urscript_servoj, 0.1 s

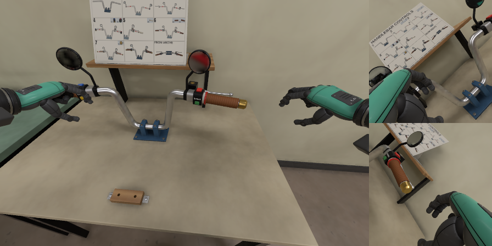R joints 74 104 -69 131 74 -15 8, 486 -304 277, 56 10 -82, 70 47 53, 50, tips 15 14 124, 24 80 125, 6 79 125, -10 41 66, -22 39 59. L joints 73 109 -67 126 99 -20 -3, 474 351 277, 44 -16 -88, -83 30 -47, 51, tips 15 -14 125, 24 -79 126, 6 -80 125, -10 -40 66, -21 -40 60. Torso joints 245. Base. Head 3 34. Camera 142 5 525, 75 4 -66, 5 -100 -1
servoj([1.2844, 1.8229, -1.2028, 2.2904, 1.2953, -0.2693, 0.1412]) # right
rq_move(122) # right
set_thumb([0.015, 0.014, 0.124]) # right
set_index([0.024, 0.080, 0.125]) # right
set_middle([0.006, 0.079, 0.125]) # right
set_ring([-0.010, 0.041, 0.066]) # right
set_little([-0.022, 0.039, 0.059]) # right
servoj([1.2658, 1.9015, -1.1629, 2.2074, 1.7304, -0.3524, -0.0548]) # left
rq_move(121) # left
set_thumb([0.015, -0.014, 0.125]) # left
set_index([0.024, -0.079, 0.126]) # left
set_middle([0.006, -0.080, 0.125]) # left
set_ring([-0.010, -0.040, 0.066]) # left
set_little([-0.021, -0.040, 0.060]) # left
set_torso([0.245])
set_base([0.000, 0.000, 0.0000])
set_head([0.0504, 0.6015])

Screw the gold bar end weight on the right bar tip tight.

servoj([1.3289, 1.8304, -1.2002, 2.2335, 1.5172, -0.3827, 0.0929]) # right
set_little([-0.021, 0.039, 0.059]) # right
servoj([1.2656, 1.9021, -1.1623, 2.2082, 1.7296, -0.3527, -0.0536]) # left
set_thumb([0.016, -0.014, 0.125]) # left
set_index([0.024, -0.080, 0.126]) # left
set_middle([0.006, -0.081, 0.125]) # left
set_base([0.000, 0.000, -0.0005])
